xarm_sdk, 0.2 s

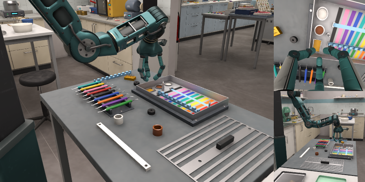R 432 -285 75, 2 -2 -100, -88 -48 -1, 26, tips 0 -21 153, 18 10 153, -19 11 152. Base. Camera -418 -412 402, 89 19 -42, 20 -98 -2
arm.set_servo_cartesian([431.6, -285.0, 74.5, -179.5, -1.8, -61.5])
arm.set_gripper_position(149)
arm.move_thumb(0.0, -21.3, 152.6)
arm.move_index(18.2, 10.5, 152.9)
arm.move_middle(-18.5, 10.7, 152.3)
base.move(0.0, 0.0, 0.0)

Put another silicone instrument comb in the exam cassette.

arm.set_servo_cartesian([459.4, -238.9, 73.9, -179.6, -1.3, -57.1])
arm.set_gripper_position(148)
arm.move_index(18.1, 10.9, 152.8)
arm.move_middle(-18.7, 10.2, 153.1)
